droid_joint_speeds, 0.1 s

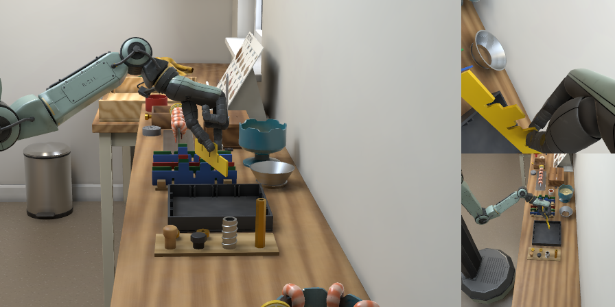R joints -29 5 113 -33 -73 0, 606 147 149, 30 -41 -86, 94 30 18, 0, tips 20 45 148, 23 62 150, 8 53 76, -14 51 68. Torso joints 774. Camera 660 -1510 591, -1 96 -27, 100 2 2

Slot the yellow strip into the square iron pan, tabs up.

[0.11, 0.11, -0.21, -0.37, -0.21, 0.40, 1.00, 0.000, 0.000, 0.000, 0.000, 0.000, 0.000, 0.000, 0.000, 0.000, 0.000, 0.000, 0.000, 0.000]
